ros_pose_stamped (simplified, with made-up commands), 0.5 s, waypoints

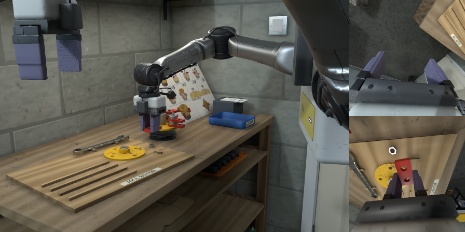R 535 -236 99, 0 1 -100, -93 36 1, 28. L 516 347 352, 0 0 -100, 0 -100 0, 94. Base. Camera 214 846 404, 21 -95 -23, -98 -21 -1
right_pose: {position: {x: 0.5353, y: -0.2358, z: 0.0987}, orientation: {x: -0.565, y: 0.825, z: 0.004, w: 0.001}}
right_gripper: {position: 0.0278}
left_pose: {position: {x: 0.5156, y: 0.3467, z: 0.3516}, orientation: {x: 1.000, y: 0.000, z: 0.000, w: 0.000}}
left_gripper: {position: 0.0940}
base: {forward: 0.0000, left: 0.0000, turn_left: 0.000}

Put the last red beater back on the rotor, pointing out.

right_pose: {position: {x: 0.5708, y: -0.3563, z: 0.1477}, orientation: {x: -0.565, y: 0.825, z: 0.003, w: 0.001}}
right_gripper: {position: 0.0008}
left_pose: {position: {x: 0.5157, y: 0.3466, z: 0.3517}, orientation: {x: 1.000, y: 0.000, z: 0.000, w: 0.000}}
